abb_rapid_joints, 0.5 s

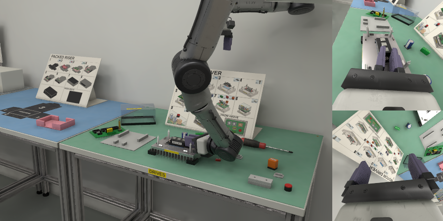R joints 69 23 -84 94 -109 89 -110, 513 -59 1233, 0 0 -100, 0 100 0, 94. L joints 26 12 -113 55 -43 -92 -37, 381 149 912, 95 27 -14, 27 -96 0, 14. Torso joints 690. Base. Camera -542 782 1349, 83 -48 -28, -49 -87 1
T_ROB_R: MoveAbsJ [69.1,23.3,-84.1,94.0,-109.3,88.7,-110.1], vmax, fine, tool0;
T_ROB_R: g_MoveTo 94.0;
T_ROB_L: MoveAbsJ [25.9,12.0,-112.8,55.2,-42.6,-91.6,-37.3], vmax, fine, tool0;
T_ROB_L: g_MoveTo 13.8;
Set_torso [689.7];
Set_base [0.0,0.0,0.0];

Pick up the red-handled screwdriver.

T_ROB_R: MoveAbsJ [63.6,26.1,-84.0,98.6,-113.7,87.7,-88.4], vmax, fine, tool0;
T_ROB_R: g_MoveTo 54.0;
T_ROB_L: MoveAbsJ [29.2,17.7,-112.5,71.0,-40.5,-95.0,-44.3], vmax, fine, tool0;
Set_base [0.1,0.0,0.0];
